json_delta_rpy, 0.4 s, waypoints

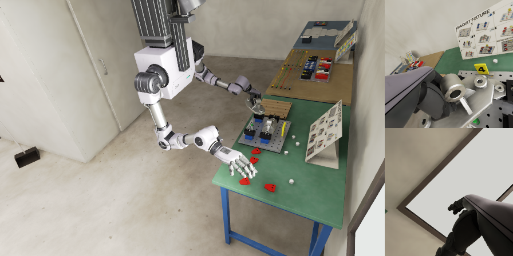R 534 -313 405, 51 -19 -84, 85 -7 53, 96, tips 15 -12 123, 26 105 124, 5 106 125, -16 106 122, -40 102 103. L 345 489 247, -1 0 -100, -67 -74 1, 12, tips 15 -33 124, 22 -60 125, 5 -59 125, -12 -43 56, -28 -40 51. Base. Camera 757 -930 1152, -47 65 -60, 86 49 -13

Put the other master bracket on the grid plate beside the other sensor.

{"right": {"position": {"x": 0.4, "y": 0.3, "z": 0.1}}, "left": {"position": {"x": -0.4, "y": 4.1, "z": -64.1}, "rotation": {"roll": -0.3, "pitch": -0.5, "yaw": -28.5}, "grip": 0.00, "thumb": {"thumb_x": 4.5, "thumb_y": -36.9, "thumb_z": -18.8}, "index": {"index_x": -2.0, "index_y": 19.9, "index_z": -8.9}, "middle": {"middle_x": 0.0, "middle_y": 18.1, "middle_z": -9.1}, "ring": {"ring_x": 0.1, "ring_y": 0.4, "ring_z": 0.0}, "little": {"little_x": 0.2, "little_y": -0.1, "little_z": -0.1}}, "base": {"forward": 0.2, "left": 0.0, "turn_left": 0.0}}
